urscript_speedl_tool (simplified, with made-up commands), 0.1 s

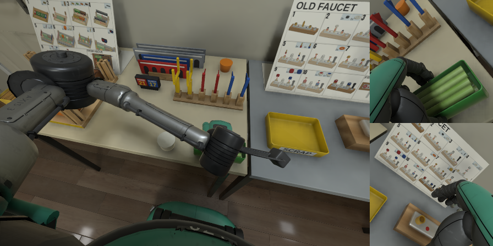R 477 175 161, 0 100 0, 20 0 98, 96, tips 15 -12 123, 21 106 124, 4 106 125, -13 107 122, -28 104 102. L 89 425 194, 1 100 -1, -21 -1 -98, 49, tips 15 -13 124, 24 -77 125, 6 -77 125, -10 -40 64, -21 -39 57. Base. Head 13 48. Camera 460, -3 83 55, 100 3 0

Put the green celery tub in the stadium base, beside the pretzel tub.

right: speedl(in_tool([0.000, 0.000, 0.000, 0.00, 0.00, 0.00]), a=5)
right: rq_move(0)
right: set_thumb([0.000, 0.000, 0.000])
right: set_index([0.000, 0.000, 0.000])
right: set_middle([0.000, 0.000, 0.000])
right: set_ring([0.000, 0.000, 0.000])
right: set_little([0.000, 0.000, 0.000])
left: speedl(in_tool([0.001, -0.001, -0.054, 0.00, 0.00, 0.00]), a=5)
left: rq_move(164)
left: set_thumb([-0.009, -0.017, -0.003])
left: set_index([-0.001, 0.017, -0.002])
left: set_middle([0.002, 0.014, -0.004])
left: set_ring([0.000, 0.001, -0.022])
left: set_little([0.005, -0.010, -0.022])
set_base([0.000, 0.000, 0.00])
set_head([0.00, 0.00])
